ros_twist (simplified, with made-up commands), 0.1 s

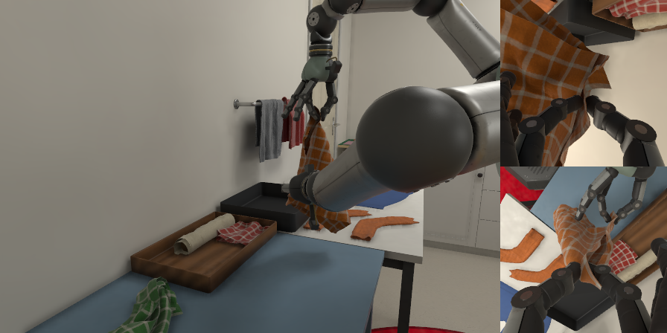R 532 -49 408, 0 -1 -100, 69 72 -1, 0, tips 0 -10 145, 23 77 145, 0 3 148, -23 89 140. L 563 18 220, 51 -82 -24, 85 53 0, 0, tips 0 10 145, 23 -78 145, 0 -8 147, -23 -78 145. Camera 283 869 448, 43 -88 -19, -90 -44 0

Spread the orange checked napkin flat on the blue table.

right_twist: {linear: {x: -0.023, y: 0.004, z: -0.019}, angular: {x: 0.00, y: 0.01, z: 0.69}}
right_gripper: {position: 0.000}
right_thumb: {thumb_x: 0.000, thumb_y: 0.000, thumb_z: 0.000}
right_index: {index_x: 0.000, index_y: 0.000, index_z: 0.000}
right_middle: {middle_x: 0.000, middle_y: 0.000, middle_z: 0.000}
right_ring: {ring_x: 0.000, ring_y: 0.000, ring_z: 0.000}
left_twist: {linear: {x: -0.046, y: 0.075, z: 0.011}, angular: {x: 0.21, y: 0.05, z: -0.24}}
left_gripper: {position: 0.000}
left_thumb: {thumb_x: 0.000, thumb_y: 0.000, thumb_z: 0.000}
left_index: {index_x: 0.000, index_y: 0.000, index_z: 0.000}
left_middle: {middle_x: 0.000, middle_y: 0.000, middle_z: 0.000}
left_ring: {ring_x: 0.000, ring_y: 0.000, ring_z: 0.000}
